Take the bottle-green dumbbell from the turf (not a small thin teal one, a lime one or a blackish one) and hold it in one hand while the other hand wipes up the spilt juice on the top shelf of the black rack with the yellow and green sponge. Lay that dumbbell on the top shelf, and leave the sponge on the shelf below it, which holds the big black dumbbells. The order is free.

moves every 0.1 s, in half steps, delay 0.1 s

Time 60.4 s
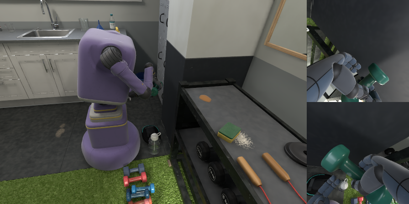C534 R509678557476597508591525468024t518529604i526568607m507568607e489648488 L499691570559422479427437526048t517491606i526428606m507428606e423661626

hold
hold
L512484494499498502500
L528472489
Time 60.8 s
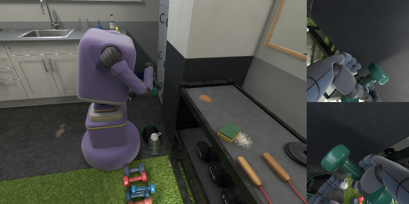C534 R509678557476597508591525468024t518529604i526568607m507568607e488648488 L499690570560422479427437526048t517491606i526428606m507428606e423661626

L538464486496496502500
L541462485496496502500
L535462486
L530462490
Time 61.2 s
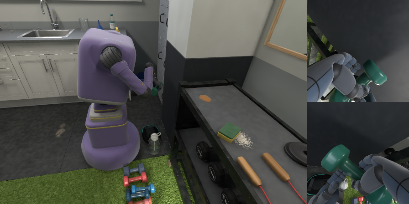C534 R509678557476597508591525468024t518529604i526568607m507568607e488648488 L508683567561423483427436525048t517491606i526428606m507428606e425661625

L526464492
L526464492
L520468493
L516472495t500494500i500506500m500506500
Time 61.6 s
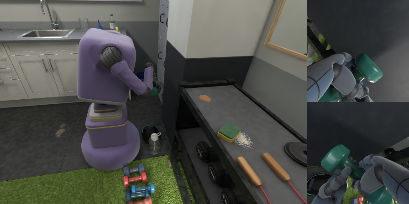C534 R509678557476597508591525468024t518529604i526568607m507568607e488648488 L514676565561423483427436525048t517491606i526428606m507428606e427661625

L512478497t500488500i500512500m500512500
L508482496t500488500i500512500m500512500
L505486496t500489500i500512500m500512500
L505488496t500492500i500505500m500505500
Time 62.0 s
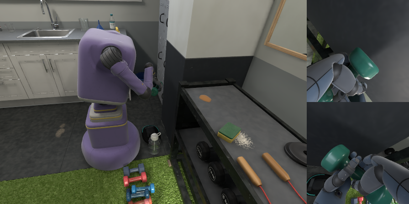C534 R509678557476597508591525468024t518529604i526568607m507568607e488648488 L517673565561423483427436525027t517481606i526439607m507439607e428661625

L505488496t500498500i500505500m500505500e512500501
L504490498t500497500
L503492500t500495498i500505498m500503499
L501492498t500498500i500501500m500501500
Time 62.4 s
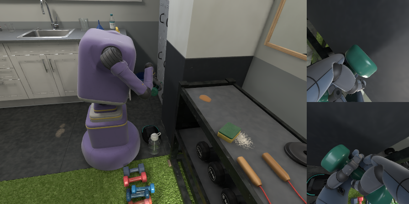C534 R509678557476597508591525468024t518529604i526568607m507568607e489648488 L518671564561423483427436525016t517476606i526445607m507445607e429661625

L501492498
hold
hold
Lt500495500i500505500m500505500
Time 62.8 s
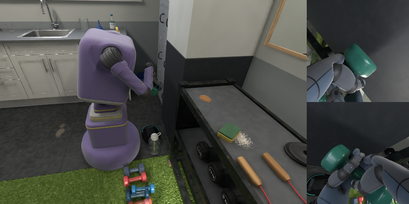C534 R509678557476597508591525468024t518529604i526568607m507568607e489648488 L519670564561423483427436525014t517475606i526445607m507445607e429661625

hold
Lt500495500i500505500m500505500
Lt500495500i500505500m500505500
Lt500496500i500505500m500505500
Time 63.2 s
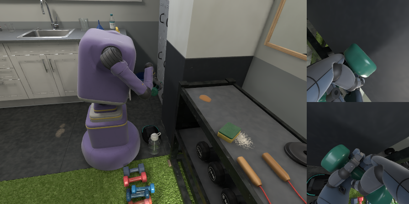C534 R509678557476597508591525468024t518529604i526568607m507568607e489648488 L519670564561423483427436525004t517470606i526450607m507450607e429661625

Lt500495500i500505500m500505500
Lt500495498i500503498m500502499
Lt502483493i500510494m500505497
Lt503473485i500517489m500508495
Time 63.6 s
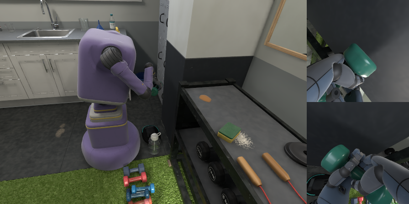C534 R509678557476597508591525468024t518529604i526568607m507568607e489648488 L519670564561423483427436525000t517466605i526455606m507455606e429661625

Lt504472484i500519488m500510495
hold
R498494499500502497500t502518492i500482494m500490497 Lt504476486
Rt501506498i500494499m500497499
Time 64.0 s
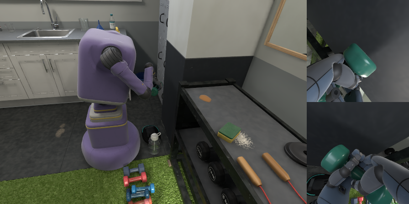C534 R509678557476597508591525468024t518529604i526568607m507568607e489648488 L519670564561423483427436525000t517461603i526457605m507457605e429661625

R498492499t500499500i500501500m500501500
Rt500497500i500504500m500504500
Rt500496500i500505500m500505500
Rt500487500i500506499m500506499 Lt504475486
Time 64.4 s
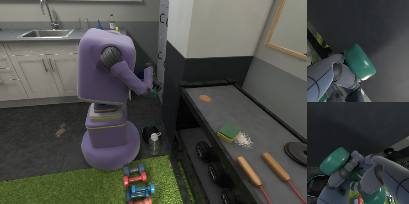C534 R510677557477597509591524467031t517525605i526571607m507571607e488648488 L518672564562423482427436524000t517460603i526457605m507457605e429661625

Rt500486501i500502500m500502500
Ri500497500m500497500
R498496499t499493501i500496500m500496500e514488498 L501484498495500504500
R504476498e553454492
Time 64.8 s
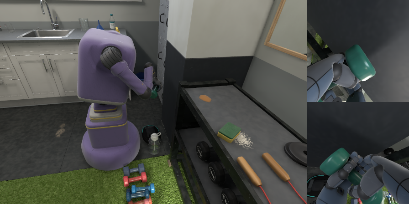C534 R509677557477597508591524467045t517512605i526573607m507573607e489648488 L518672564560422481426437524000t517460603i526457605m507457605e430661625

R509454494e573432489
R514440488e573424489 Lt504475485
R513432482500500503500t500494500i500506500m500506500e563424482
R514434461505498504500t500482499i500518500m500518500e554426453
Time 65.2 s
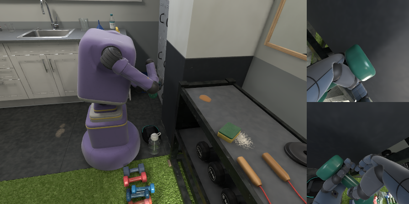C534 R512667556478597508591524467047t517509606i526571607m507571607e501636486 L518672564560422482426437525000t517460603i526457605m507457605e430661625

R512442437512498504500t500480498i500520500m500519500e545428419
R511448414515498506500m500515500e528440389 L502488497
R508452402517498507500m500507499e501460374
R509454397517498507500e481470367
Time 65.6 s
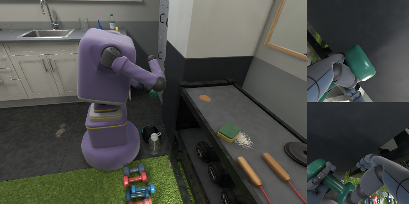C534 R515655541474595517591530471083t516490605i526591607m507591607e511621470 L518672564560422482426437525000t517460603i526457605m507457605e430661625

R509454397517498507500
R510454398517498507500
R512454400517498507500
R513454398515500506500
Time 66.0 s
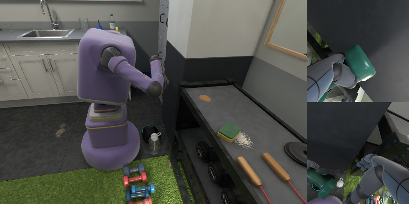C534 R517646519470591529590537477083t516489604i526592607m507592607e504614441 L518672564560422482426437525000t517460603i526457605m507457605e430661625

R513454398515500506500
R513454398515500506500
R516454397514502505500
R519454397512504504500
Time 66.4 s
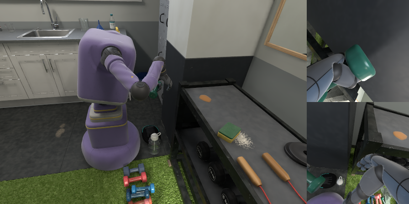C534 R520636497466585539588544482083t516489604i526592607m507592607e486603418 L518672564560422482426437525000t517460603i526457605m507457605e430661625

R519456400512504504500
R522456399510504503500
R522456399508506503500
R525456402506508502500
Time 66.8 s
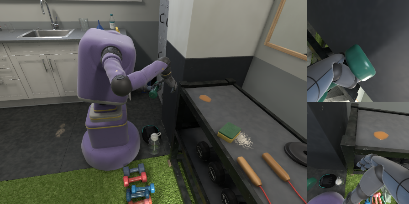C534 R525627476465581547586547483083t516489604i526592607m507592607e467589406 L518671564560422482426437525000t517460603i526457605m507457605e430661625

R530458403503508500500
R533460405498510499500
R536462405497512498500
R540466408494512495500
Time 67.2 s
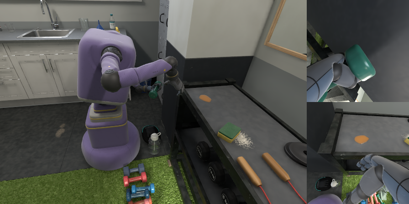C534 R532618455468580551585548478083t516489604i526592607m507592607e458582403 L518671564560422482426437525000t517460603i526457605m507457605e430661625

R545468409489514494500
R548470411486516492500
R551472414483516490500
R557474416480518487500
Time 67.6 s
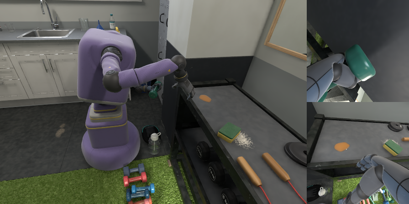C534 R543612434478585548584541466083t516489604i526592607m507592607e460583403 L518672564560422482426437525000t517460603i526457605m507457605e430661625

R561478418478518486500
R561482421475518487500e550518517
R564482420473520485500
R565482421471520481500
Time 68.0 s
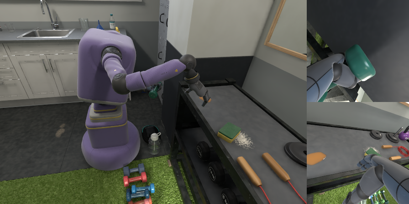C534 R557609416492593536582527449083t516489604i526592607m507592607e468587406 L518672564560422482426437525000t517460603i526457605m507457605e430661625

R566486424471518481500
R569488424470518480500
R569488427470518480500
R563490432471516481500
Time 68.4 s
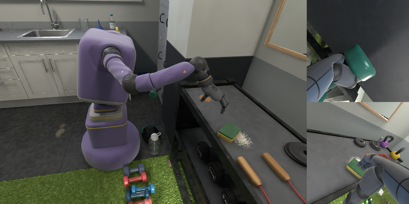C534 R572607398508598517575505434083t516489604i526592607m507592607e479590411 L518672564560422482426437525000t517460603i526457605m507457605e430661625

R557490440473514483500
R543490455480512487500
R530492470484508491500
R513494485
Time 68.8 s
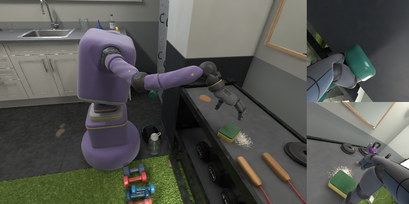C534 R584607385518598500568488428083t516489604i526592607m507592607e489590417 L518672564560422482426437525000t517460603i526457605m507457605e430661625

hold
hold
hold
hold
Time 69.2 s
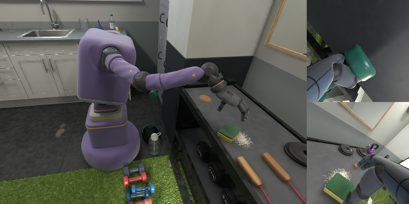C534 R585606383519598497567485427083t516489604i526592607m507592607e490590419 L518672564560422482426437525000t517460603i526457605m507457605e430661625

hold
R495494504
R494492505
hold
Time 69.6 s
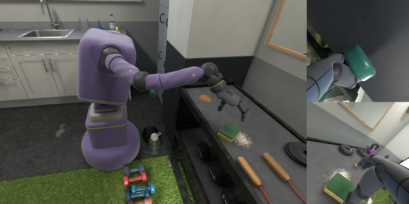C534 R585606384519598497567485427083t516489604i526592607m507592607e490590419 L518672564560422482426437525000t517460603i526457605m507457605e430661625

hold
hold
R500516500501502498500
R504536498
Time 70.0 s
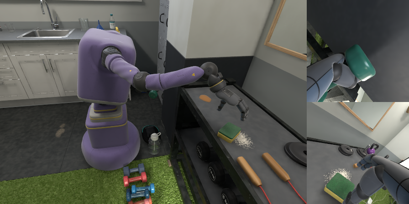C534 R585606384520598497567485427083t516489604i526592607m507592607e490590418 L518672564560422482426437525000t517460603i526457605m507457605e430661625

R510552497500502500500
R510554497
R507550500500502500500
R503540500
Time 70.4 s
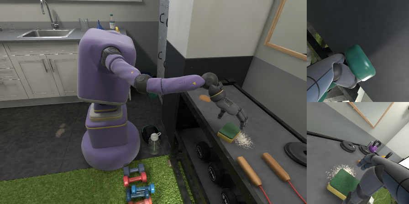C534 R588618383520598497566485426083t516489604i526592607m507592607e491594420 L518672564560422482426437525000t517460603i526457605m507457605e430661625

R502538501
R502536501
R500532503e507506508
R497524500
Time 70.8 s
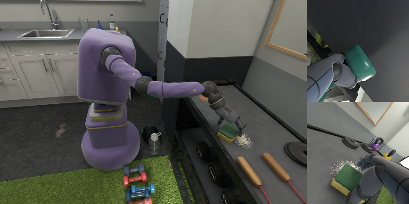C534 R589628383520598498565485426083t516489604i526592607m507592607e492597421 L518672564560422482426437525000t517460603i526457605m507457605e430661625

R496510499
hold
hold
hold
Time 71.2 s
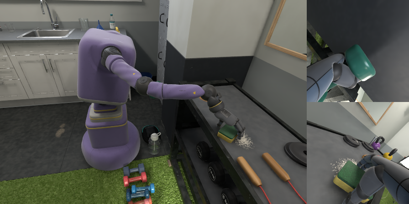C534 R589631382520598497565485426083t516489604i526592607m507592607e492597421 L518672564560422482426437525000t517460603i526457605m507457605e430661625

R496498502
R496500502
R496502502
R496504502
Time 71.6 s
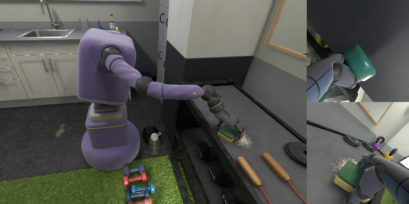C534 R589631382520598497565485426083t516489604i526592607m507592607e492598421 L518672564560422482426437525000t517460603i526457605m507457605e430661625

R496504502
R496504502
R496496502 L497496500500500500500
hold
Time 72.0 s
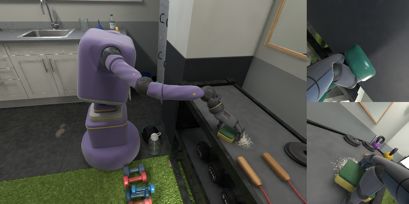C534 R589632382520598498565485426083t517489604i526592607m507592607e492598421 L518671564560422481426438525000t517460603i526457605m507457605e430661625

hold
Rt501500500
hold
hold
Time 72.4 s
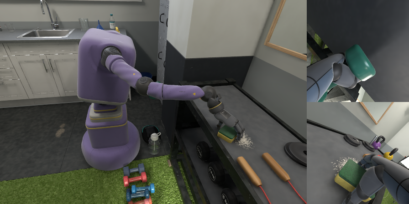C534 R589632382519598498565485426083t517489604i526592607m507592607e492598421 L518672564559421480425438524000t517460603i526457605m507457605e430661625

R496486502t500509502i500495500m500495500
R496476502t500515502i500489500m500489500
Rt500516501i500488500m500488500 L502488501
R494490501t500512500i500488500m500488500
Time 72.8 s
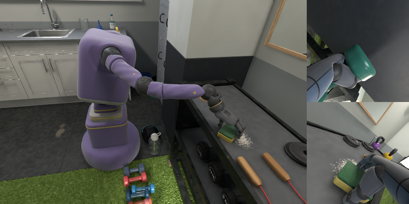C534 R590630383520598498565485426072t517498606i526585607m507585607e492597421 L518673564559421480425438524000t517460603i526457605m507457605e430661625

Rt500510500i500488500m500488500
Rt500514500i500488500m500488500
Rt500514500i500488500m500488500
Rt500504500i500488500m500488500
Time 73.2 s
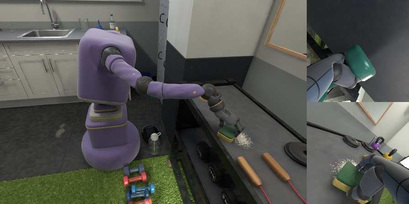C534 R589630382520598497565485426050t517509606i526574607m507574607e492597421 L518673564559421480425438524000t517460603i526457605m507457605e430661625

Rt500499500i500494500m500494500
Rt501513498i500491498m500495499
Rt502528494i500484495m500492498
Rt503538489i500477492m500488497
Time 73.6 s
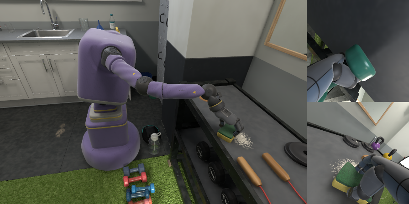C534 R589630382520598497565485426043t517511606i526569607m507569607e492597421 L518673564559421480425438524000t517460603i526457605m507457605e430661625

Rt503535489i500476492m500487497
Rt502529489i500477492m500487497
Rt502523492i500480493
Rt501517494i500483495m500491498
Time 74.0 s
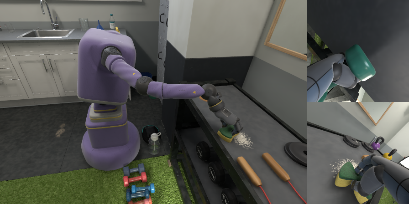C534 R589630382520598497565485426018t518528603i526561605m507561605e492597421 L518673564559421480425438524000t517460603i526457605m507457605e430661625

Rt501512497i500488497m500494499
R496492502t500506499i500492499m500496500
R496474502t500504499i500494499m500497500
R497452508t500504499i500494499
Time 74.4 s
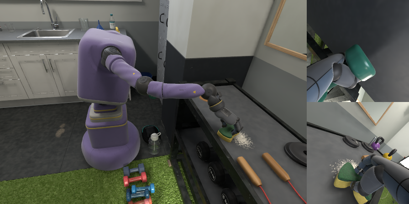C534 R589629382519598497565485426023t517523605i526561606m507561606e492597421 L518673564559421480425438524000t517460603i526457605m507457605e430661625

R497438528498498499500t500505499i500495499m500497500
R498436550498494499500t500505499i500496499
R500438574500492500500
R502442591502490501500t500506499i500496499m500497499
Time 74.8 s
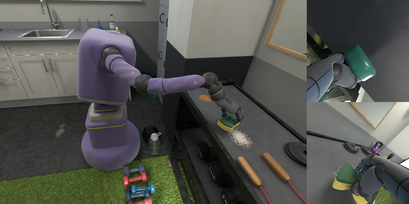C534 R590617390520598497567484428030t517517606i526562607m507562607e491594420 L518673564559421480425438524000t517460603i526457605m507457605e430661625

R502448601500490500500
R503456604500492500500i500496499
R502476608t500507499e521496518
R501498610500500500500i500496499
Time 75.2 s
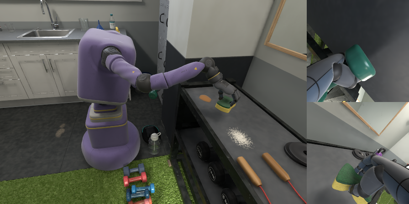C534 R591608411519598499572485432032t516516606i526563607m507563607e493593421 L518673564559421480425438524000t517460603i526457605m507457605e430661625

R499520606500504500500
R500536604500506500500
R498542600500508500500t501510499i500494499
R497544595501510498500t501511499m500495499
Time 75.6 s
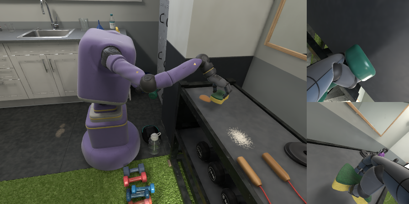C534 R592614434519598497569485430033t516515606i526563607m507563607e497596426 L518673564559421480425438524000t517460603i526457605m507457605e430661625

R497540578500508500500t501514498i500492498m500494499
R497536558500504500500t501513498
R497532535500502500500t501510498i500494498m500495499
R495530516t500509499i500495499m500496499
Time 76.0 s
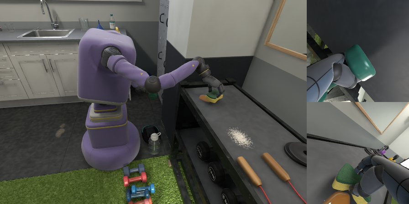C534 R592623449519598497566485426030t517517606i526562607m507562607e502602432 L518673564559421480425438524000t517460603i526457605m507457605e430661625

R496530505t500508499e502508504
R498526503t500507499i500496499
R497512500m500497499
hold
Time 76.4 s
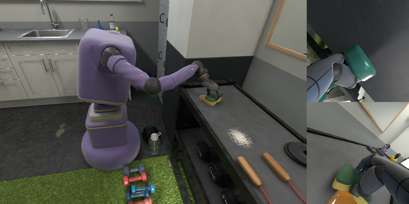C534 R592630450519598497565485426032t516515606i526563607m507563607e501604433 L518673564559421480425438524000t517460603i526457605m507457605e430661625

Ri500496499
Rt500508499
R496500502t501510499i500494499m500495499
R497500510
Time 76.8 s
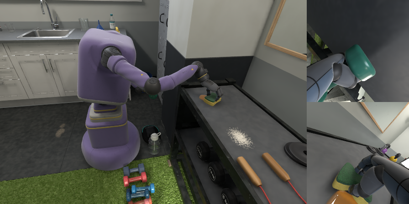C534 R592630450519598497565485426033t516515606i526564607m507564607e501604433 L518673564559421480425438524000t517460603i526457605m507457605e430661625

R494502525t501511498i500493498
R471502556503500500500
R443502580i500494499
R426502580i500493499
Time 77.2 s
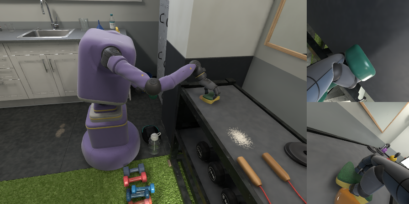C534 R588630457519598497565485425031t517518606i526564607m507564607e502605434 L518673564559421480425438524000t517460603i526457605m507457605e430661625

R423502560t501510498i500491498m500493498
R439504525t501511499i500490498
R462504491
R492504457m500493499 L501488498
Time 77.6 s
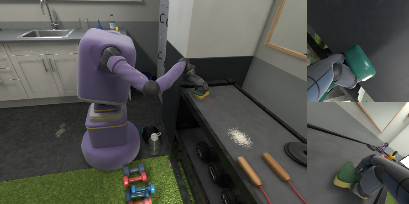C534 R576630466520598497565484426029t517520606i526564607m507564607e500608432 L518673564559421480425438524000t517460603i526457605m507457605e430661625

R522504429t500508498i500492498
R547504416t499507498i500494499m500495499
R565504416499502502500t498508498i500496499
R567502440t499509499m500498500
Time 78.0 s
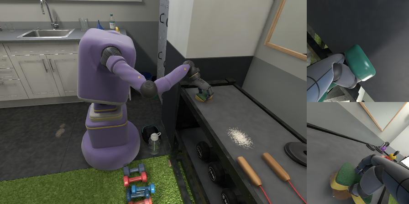C534 R583631453519598498566486426031t518515606i526561607m507561607e497607428 L518673564559421480425438524000t517460603i526457605m507457605e430661625

R557500470t499510499 L503488500
R531502508t500513498i500496499m500497499
R502502541t501515498i500495499
R469502569
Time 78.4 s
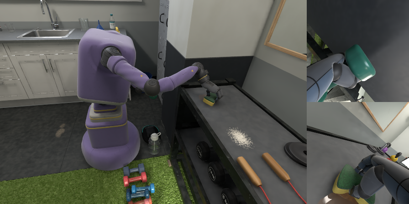C534 R592631450518598498565486425032t513514606i526562607m507562607e501606433 L518673564559421480425438524000t517460603i526457605m507457605e430661625

R444502586
R427502583t503511499m500494499
R422504565t502509499 L500486500
R439504529t501507499
